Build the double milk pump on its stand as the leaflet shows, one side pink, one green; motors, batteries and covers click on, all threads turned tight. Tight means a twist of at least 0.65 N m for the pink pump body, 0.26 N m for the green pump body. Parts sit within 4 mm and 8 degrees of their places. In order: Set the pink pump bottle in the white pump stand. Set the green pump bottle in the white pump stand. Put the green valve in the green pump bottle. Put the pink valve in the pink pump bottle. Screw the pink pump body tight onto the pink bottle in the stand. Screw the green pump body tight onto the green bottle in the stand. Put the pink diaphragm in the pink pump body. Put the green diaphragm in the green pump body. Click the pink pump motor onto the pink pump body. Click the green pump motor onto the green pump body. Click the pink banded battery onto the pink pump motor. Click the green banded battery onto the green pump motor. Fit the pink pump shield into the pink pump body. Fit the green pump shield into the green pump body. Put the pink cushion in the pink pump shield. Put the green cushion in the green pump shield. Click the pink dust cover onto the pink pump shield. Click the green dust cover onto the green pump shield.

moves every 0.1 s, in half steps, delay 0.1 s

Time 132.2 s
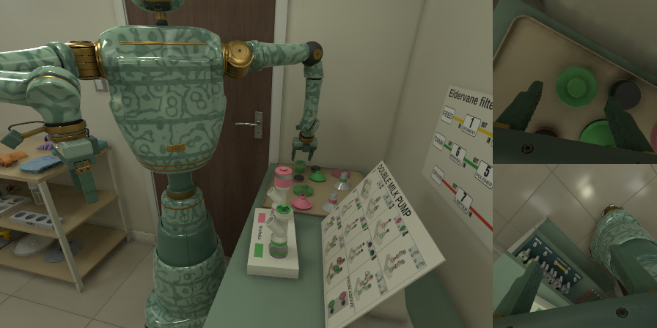C523 R410572371501600499428501569080e341511390 L569627546498594534600501503074e563503522

L503542515
L501534514
L499524510
hold
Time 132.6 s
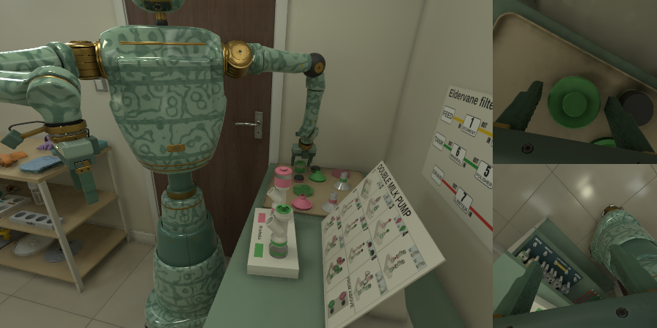C523 R411572371501600499428501569080e341511390 L569635548498594534600501503074e564512517

hold
hold
hold
L500500500500500500460
L500500500500500500460
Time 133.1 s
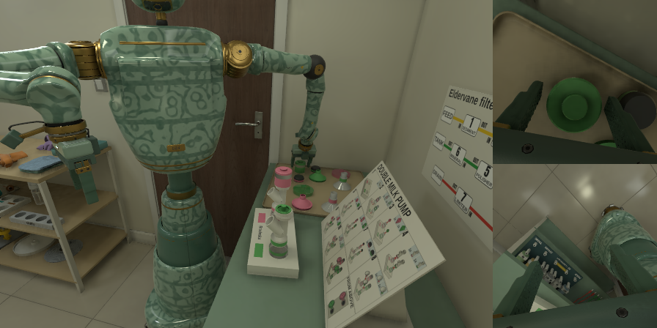C523 R411572371501600499428501569080e341511390 L569635548498594534600501503062e564512517

L500500500500500500460
L499498502500500500490
L499498502500500500490
L500498500500500500490
L500492500
L500482500
